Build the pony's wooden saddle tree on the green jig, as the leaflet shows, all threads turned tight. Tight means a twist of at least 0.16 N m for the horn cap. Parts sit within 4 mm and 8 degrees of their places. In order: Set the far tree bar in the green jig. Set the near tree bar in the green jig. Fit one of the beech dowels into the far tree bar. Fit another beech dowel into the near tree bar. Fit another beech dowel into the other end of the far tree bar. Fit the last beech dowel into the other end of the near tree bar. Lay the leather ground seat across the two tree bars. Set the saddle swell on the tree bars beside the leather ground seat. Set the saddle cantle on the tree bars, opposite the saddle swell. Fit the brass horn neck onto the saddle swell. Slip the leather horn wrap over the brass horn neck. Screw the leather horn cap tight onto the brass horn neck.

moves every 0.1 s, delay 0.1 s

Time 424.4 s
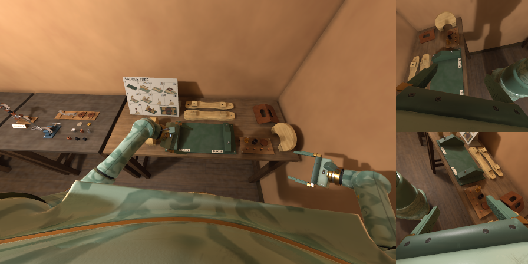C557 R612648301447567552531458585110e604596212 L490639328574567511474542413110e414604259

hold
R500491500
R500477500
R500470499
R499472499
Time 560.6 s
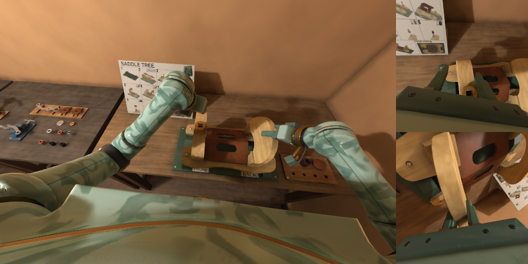C557 R571613321470578555409459509020e617587226 L500595342521582553593500462062e436593288

R496502496
R496502497
hold
R496502498
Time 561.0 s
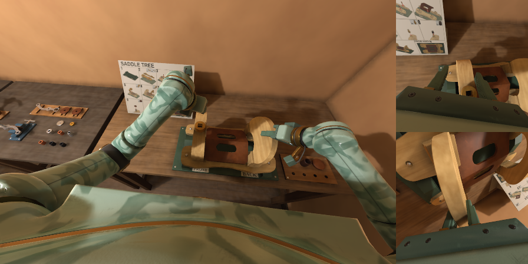C557 R570613321470578555409459509020e616587227 L500595342521582553593500462062e435593288

R496502499
R496502500
hold
R497501501
R498501502
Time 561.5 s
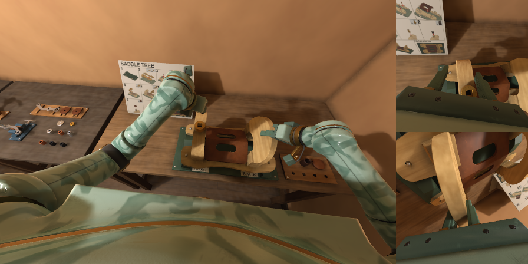C557 R570613321471578555409459509020e616587228 L500595342521582553593500462062e435593288

R498502500
R497502499
R498502499500501502500
R498503499
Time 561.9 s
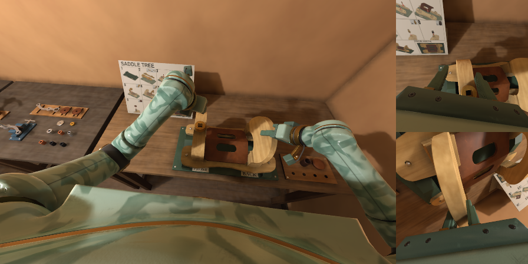C557 R570613322470578555409459509020e616587228 L500595342521582553593500462062e436593288

R499503499
R499502499
R500502500
R501502501
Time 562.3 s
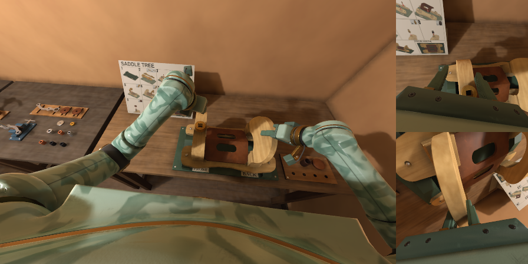C557 R570613322470578555410459509020e616587228 L500595342521582553593500462062e436593288

hold
R502502500500500500500
R503502500
hold
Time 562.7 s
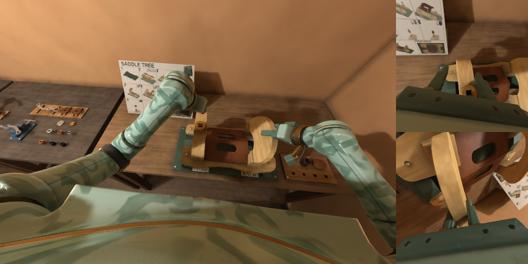C557 R571613322469578555410457509020e617587227 L500595342521582553593500462062e436593288

R503503500
R503503499
R504502498
R503502497
